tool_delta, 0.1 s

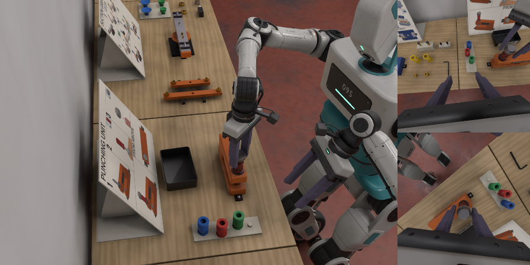R 134 1003 945, 0 100 0, -60 0 -80, 48. L 267 951 775, -52 85 -11, -21 0 98, 72. Base. Camera 1146, 1 69 72, 100 -1 0

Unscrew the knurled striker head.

R501500500500500544481 L500500500 B500500500
